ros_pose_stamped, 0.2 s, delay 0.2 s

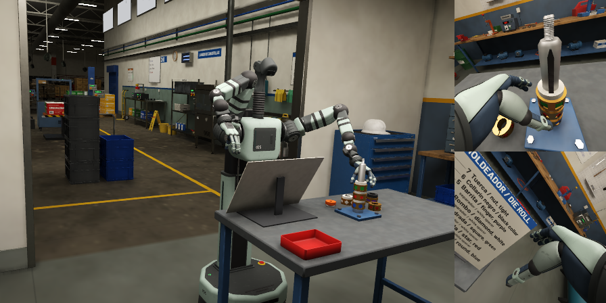R 385 -351 295, 0 0 -100, 100 0 0, 81, tips 13 -10 103, 18 89 104, 3 90 105, -11 90 102. L 577 254 143, 29 -53 -80, -88 -47 0, 78, tips 13 5 104, 20 -86 105, 5 -85 105, -8 -34 52. Base. Camera 1774 -1181 546, -85 50 -16, 49 87 5
right_pose: {position: {x: 0.3849, y: -0.3508, z: 0.2953}, orientation: {x: -0.707, y: -0.707, z: 0.000, w: 0.001}}
right_gripper: {position: 0.0806}
right_thumb: {thumb_x: 0.0125, thumb_y: -0.0103, thumb_z: 0.1033}
right_index: {index_x: 0.0177, index_y: 0.0890, index_z: 0.1043}
right_middle: {middle_x: 0.0033, middle_y: 0.0896, middle_z: 0.1053}
right_ring: {ring_x: -0.0105, ring_y: 0.0899, ring_z: 0.1022}
left_pose: {position: {x: 0.5766, y: 0.2544, z: 0.1432}, orientation: {x: 0.812, y: -0.489, z: 0.275, w: 0.163}}
left_gripper: {position: 0.0779}
left_thumb: {thumb_x: 0.0128, thumb_y: 0.0050, thumb_z: 0.1044}
left_index: {index_x: 0.0205, index_y: -0.0857, index_z: 0.1053}
left_middle: {middle_x: 0.0048, middle_y: -0.0852, middle_z: 0.1055}
left_ring: {ring_x: -0.0081, ring_y: -0.0335, ring_z: 0.0521}
base: {forward: 0.0000, left: 0.0000, turn_left: 0.000}

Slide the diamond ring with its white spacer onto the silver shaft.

right_pose: {position: {x: 0.3848, y: -0.3499, z: 0.2956}, orientation: {x: -0.707, y: -0.707, z: 0.001, w: 0.001}}
left_pose: {position: {x: 0.5105, y: 0.3028, z: 0.1174}, orientation: {x: 0.769, y: -0.547, z: 0.268, w: 0.193}}
left_gripper: {position: 0.0806}
left_thumb: {thumb_x: 0.0128, thumb_y: 0.0107, thumb_z: 0.1034}
left_index: {index_x: 0.0204, index_y: -0.0892, index_z: 0.1044}
left_middle: {middle_x: 0.0048, middle_y: -0.0901, middle_z: 0.1055}
left_ring: {ring_x: -0.0081, ring_y: -0.0338, ring_z: 0.0550}
base: {forward: -0.0002, left: 0.0001, turn_left: 0.000}
